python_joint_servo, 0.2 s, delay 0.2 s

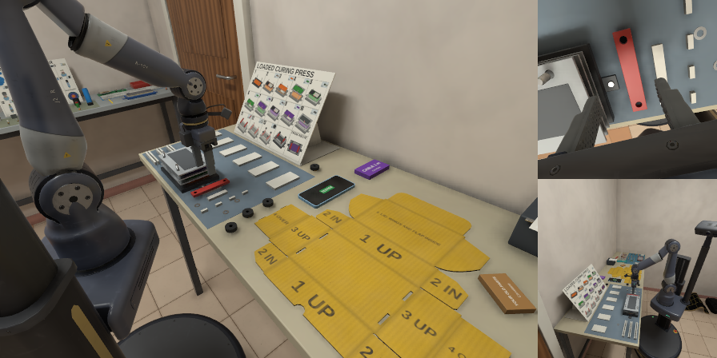R joints 54 13 112 0 55 2, 246 -250 81, 0 0 -100, -83 -56 0, 59. Torso joints 456. Base. Camera -473 -384 445, 86 -5 -51, -10 -99 -7
arm.servo_j([0.934, 0.230, 1.953, 0.005, 0.956, 0.039])
arm.gripper.move(0.059)
torso.move(0.456)
base.move(0.000, 0.000, 0.000)

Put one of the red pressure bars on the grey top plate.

arm.servo_j([0.955, 0.278, 1.982, 0.006, 0.879, 0.079])
arm.gripper.move(0.032)
